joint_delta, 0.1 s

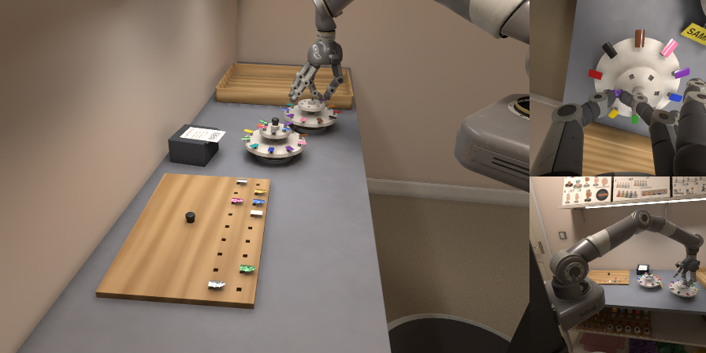R joints 3 65 -25 57 2 75 -103, 754 -189 123, -3 -3 -100, 55 84 -4, 5, tips 0 -15 176, 30 110 169, 0 12 179, -30 101 173. Torso joints 777. Base. Camera -113 880 580, 63 -59 -50, -67 -74 2

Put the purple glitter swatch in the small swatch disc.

R520503537479463491365495t500506498i500501499m500491496r500500500 B500500500
